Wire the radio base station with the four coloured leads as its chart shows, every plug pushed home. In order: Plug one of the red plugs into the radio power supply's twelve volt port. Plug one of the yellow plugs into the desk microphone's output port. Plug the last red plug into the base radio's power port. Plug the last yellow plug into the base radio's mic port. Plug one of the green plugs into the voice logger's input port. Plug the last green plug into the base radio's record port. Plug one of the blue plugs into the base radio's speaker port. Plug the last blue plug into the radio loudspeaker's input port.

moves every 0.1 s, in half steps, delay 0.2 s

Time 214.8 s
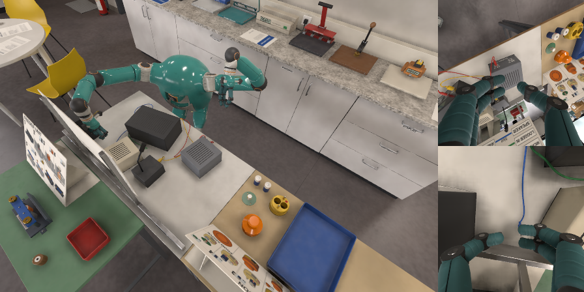C554 R337744439501600501592500461021t500480629i512518631m488519631e327700511 L514691460489588453546462419020t500519645i512482646m488483646e564695510

R488524480
hold
R500502497
hold
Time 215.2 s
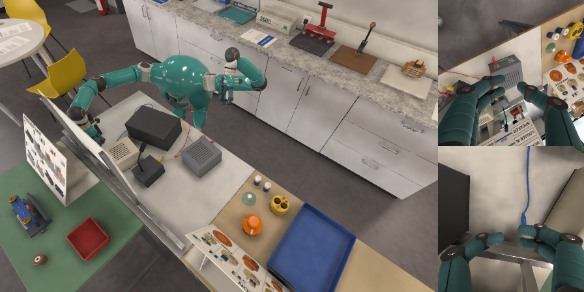C554 R334749434500600501592500461021t500480629i512518631m488519631e329703507 L514691460489588453546462419020t500519645i512482646m488483646e564695510

hold
R501506498t500492500i500508500m500508500
R501512498498500499500t500485503i500516504m500516504
R504514498t500483509i500523515m500523515
R503512500t500480515m500517513
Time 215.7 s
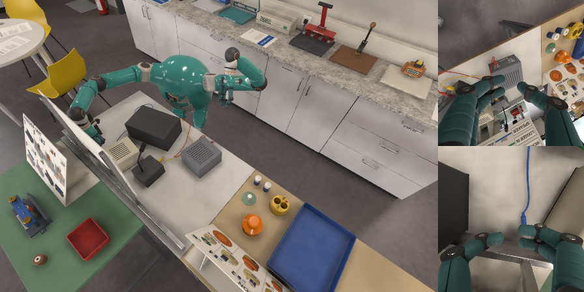C554 R334750434500600500592500461029t500476630i512522631m488523631e329703508 L514691460489588453546462419020t500519645i512482646m488483646e564695510

R501508498
Ri500506503m500506503
hold
Ri500503501
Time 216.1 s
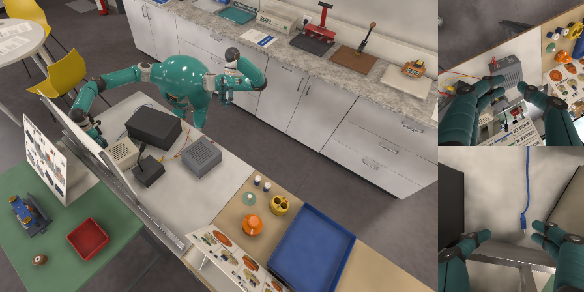C554 R334752434500600500592500461072t500454644i512543645m488543645e329704508 L514691460489588453546462419020t500519645i512482646m488483646e564695510

Rt500499500
hold
hold
R500516503e495496506
R500532503e491504508
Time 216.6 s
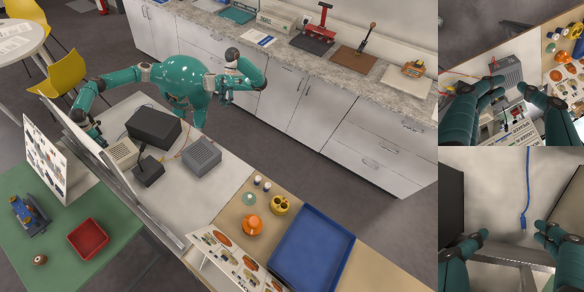C554 R334752434500600500592500461078t500452646i512547647m488547646e329704508 L514691460489588453546462419020t500519645i512482646m488483646e564695510

R499538502
R499538502
R495530506
R489516511
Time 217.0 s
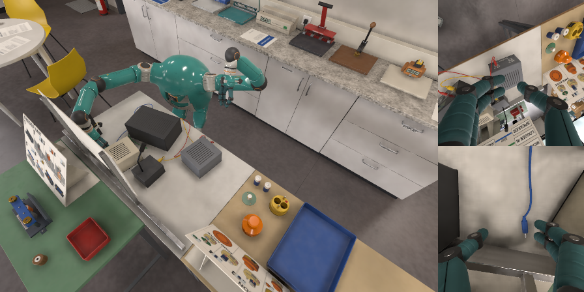C554 R334758434500600500592500461078t500452646i512547647m488547646e327706508 L514691460489588453546462419020t500519645i512482646m488483646e564695510

R483506515
R482502516
R482500516
R483498515
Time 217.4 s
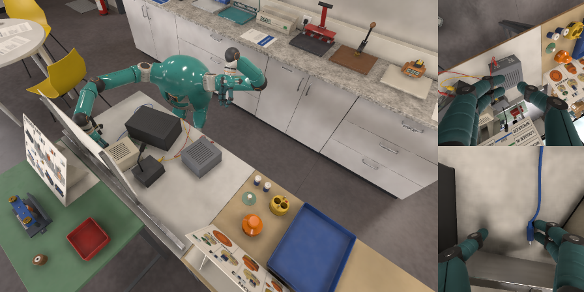C554 R332761437500600500592500461078t500452646i512547647m488547646e323707511 L514691460489588453546462419020t500519645i512482646m488483646e564695510

R493486509
R503476500
R519476489
R532486485
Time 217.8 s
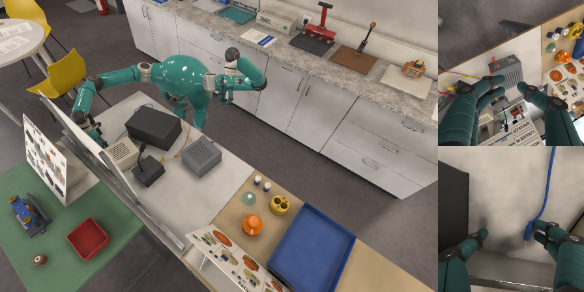C554 R329760439500600500592499461078t500452646i512547647m488547646e322706513 L514691460489588453546462419020t500519645i512482646m488483646e564695510

R535492484
R528494487
R516498492
hold
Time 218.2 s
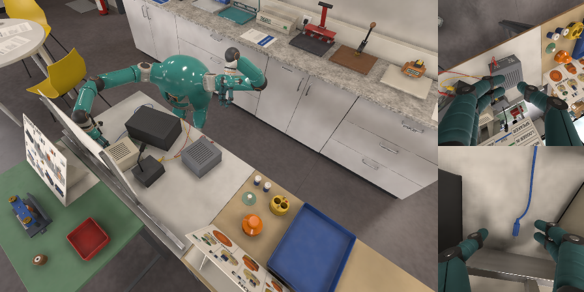C554 R335757436500600500592500461078t500452646i512547647m488547646e326706510 L514691460489588453546462419020t500519645i512482646m488483646e564695510

R500500500
hold
hold
R500518500502510501500t500507494i500492492m500491492
R499536502502518501500t500511489i500488488m500487487
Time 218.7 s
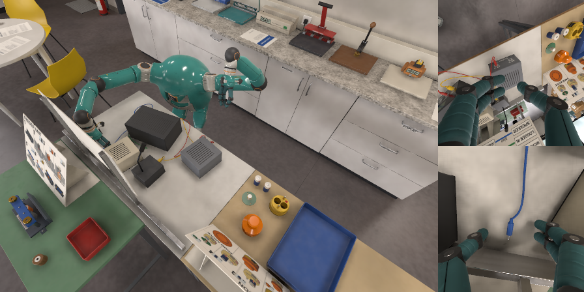C554 R337756435500600500592500461078t500452646i512547647m488547646e326706509 L514691460489588453546462419020t500519645i512482646m488483646e564695510

R499544502500516500500t500512487i500487486m500486486
R499540502499512502500t500511489i500489491m500489491e493512502
R500532500t500508493i500489495m500490496e497506500
R500524500500502500500i500490498m500491499e498506499
